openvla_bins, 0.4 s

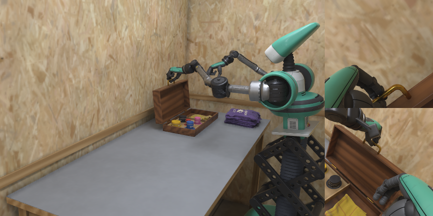R 343 -195 2285, -19 98 6, -97 -20 12, 31, tips 14 23 124, 24 70 125, 6 70 125, -10 41 66, -21 39 60. L 55 -181 2231, -44 76 48, 73 61 -30, 0, tips 15 -42 123, 23 -54 125, 6 -52 124, -10 -42 56, -22 -42 51. Base. Camera 690, 2 -96 -26

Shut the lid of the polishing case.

128 128 128 128 128 128 84 128 128 128 128 128 128 128 128 128 128 128 128 128 128 128 161 128 110 133 127 136 2 128 128 128 128 128 128 128 128 128 128 128 128 128 128 128 128 128 128
